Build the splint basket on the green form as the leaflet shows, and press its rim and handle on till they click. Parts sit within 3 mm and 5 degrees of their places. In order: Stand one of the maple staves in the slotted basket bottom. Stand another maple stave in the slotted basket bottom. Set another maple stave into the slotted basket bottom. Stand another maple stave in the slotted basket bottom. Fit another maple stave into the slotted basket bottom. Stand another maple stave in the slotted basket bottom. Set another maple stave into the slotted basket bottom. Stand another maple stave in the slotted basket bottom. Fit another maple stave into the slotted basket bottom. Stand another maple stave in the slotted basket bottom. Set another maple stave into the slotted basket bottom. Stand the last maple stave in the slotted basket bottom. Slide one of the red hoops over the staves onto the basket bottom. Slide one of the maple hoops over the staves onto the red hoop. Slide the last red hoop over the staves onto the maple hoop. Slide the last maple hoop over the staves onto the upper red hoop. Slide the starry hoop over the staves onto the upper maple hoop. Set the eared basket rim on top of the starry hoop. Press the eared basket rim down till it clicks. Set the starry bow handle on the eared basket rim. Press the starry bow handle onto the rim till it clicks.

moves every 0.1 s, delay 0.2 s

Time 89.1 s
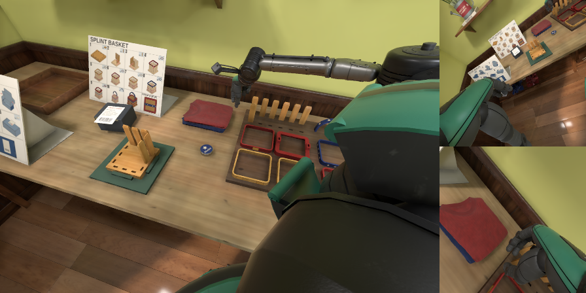C547 R517601407499600500498500600020t515529624i524564625m507564625r490540566l478539560e580534326 L355520212500600499491499400096t515512623i521394624m504394625r487393622l472396602e398524147 E456545

R539506525500517500500
R527513517500512500500
R515518509501506500500
R505513503501502499500
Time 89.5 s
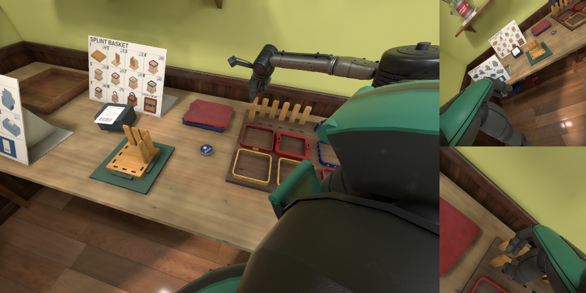C547 R535603418500600499524501597020t515529624i524564625m507564625r490540566l478539560e579534327 L355520212500600499491499400096t515512623i521394624m504394625r487393622l472396602e398524147 E456545

hold
hold
hold
hold
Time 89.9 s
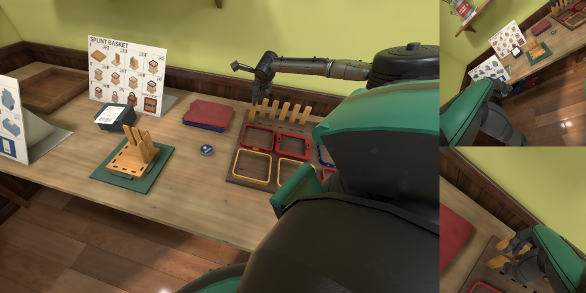C547 R537607420500600500527500596020t515529624i524564625m507564625r490540566l478539560e578535328 L355520212500600499491499400096t515512623i521394624m504394625r487393622l472396602e398524147 E456545

R500508500
R500515500
R500519500
R499517501
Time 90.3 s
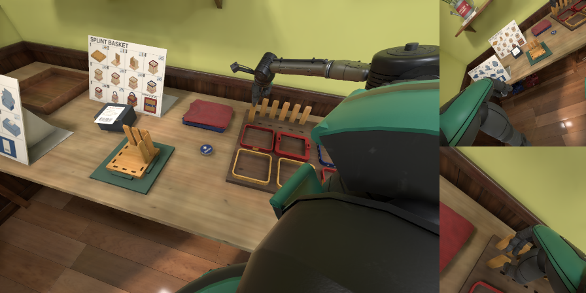C547 R537609420500600500527500596020t515529624i524564625m507564625r490540566l478539560e578535328 L355520212500600499491499400096t515512623i521394624m504394625r487393622l472396602e398524147 E456545

R500511500
hold
hold
Rt500502500i500498500m500498500
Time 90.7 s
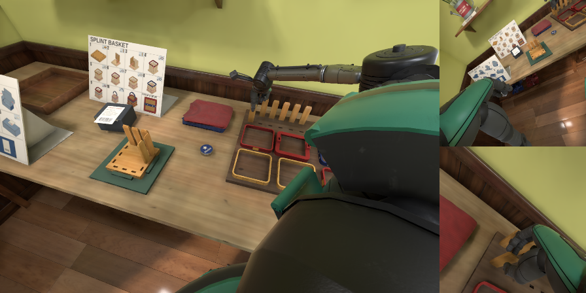C547 R537615420500600500527500596020t515529624i524564625m507564625r490540566l478539560e576536329 L355520212500600499491499400096t515512623i521394624m504394625r487393622l472396602e398524147 E456545

R500500500t500504500i500495500m500495500
hold
Rt500503500i500495500m500495500
Rt500503500i500495500m500495500
Rt500503500i500495500m500495500
